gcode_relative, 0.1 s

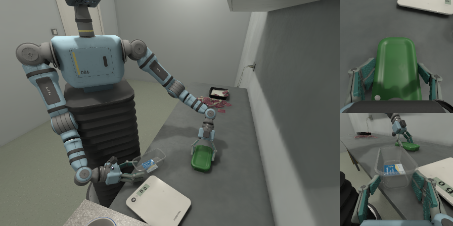R 355 80 25, -2 94 -34, 100 3 1, 77. L 417 417 23, 45 -45 -77, -71 -71 0, 97. Camera 887 -21 656, -77 39 -51, 44 90 2

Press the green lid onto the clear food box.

T1 G91 G1 X0.0 Y0.0 Z0.0 A0.0 B0.0 C0.0 S75.2
T2 G91 G1 X-1.0 Y-4.9 Z10.4 A0.0 B0.0 C0.0 S88.2
